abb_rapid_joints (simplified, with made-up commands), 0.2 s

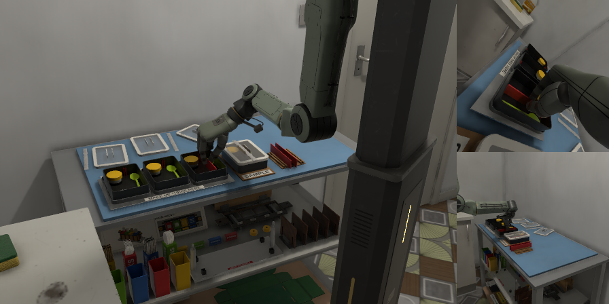R joints 29 -3 91 46 -79 -95, 493 -50 882, 22 4 -97, 53 83 16, 0, tips 20 48 148, 22 65 150, 8 54 76, -13 51 67. Torso joints 831. Base. Camera -414 986 1599, 55 -70 -45, -78 -62 1
MoveAbsJ [28.9,-2.8,91.0,46.3,-78.6,-94.8], v10, fine, tool0;
g_MoveTo 0.0;
Set_thumb [19.5,48.1,148.1];
Set_index [22.0,65.4,149.8];
Set_middle [8.0,54.3,75.5];
Set_ring [-13.4,50.7,67.5];
Set_torso [831.4];
Set_base [0.0,0.0,0.0];

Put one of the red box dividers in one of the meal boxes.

MoveAbsJ [28.9,-2.5,89.3,46.5,-77.6,-95.9], v50, fine, tool0;
Set_thumb [20.7,55.2,146.0];
Set_index [23.2,58.9,147.4];
Set_middle [8.0,54.3,75.4];
Set_ring [-13.3,50.7,67.4];
